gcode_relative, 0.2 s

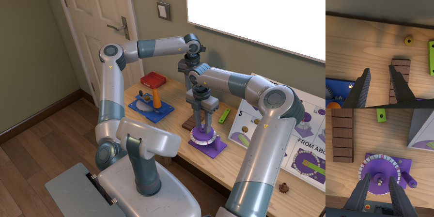R 462 201 92, 0 0 -100, 7 -100 0, 42. L 606 398 93, 0 0 -100, 34 -94 0, 42. Camera -167 -434 944, 44 64 -63, 76 -64 -11

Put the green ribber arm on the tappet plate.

T1 G91 G1 X-0.3 Y-13.9 Z23.6 A0.0 B0.1 C0.0 S41.7
T2 G91 G1 X6.3 Y-21.6 Z10.1
